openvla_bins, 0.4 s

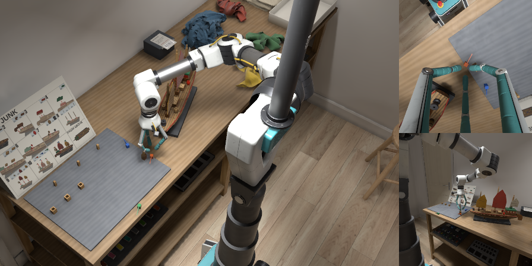R -196 57 1848, -4 65 76, -99 -13 6, 23, tips 0 -18 200, 15 9 199, -15 9 199. Base. Camera 1524, 5 -65 -76

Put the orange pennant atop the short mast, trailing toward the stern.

128 134 135 128 128 128 33 128 128 128 128 128 128 128 128 128 128 128 128
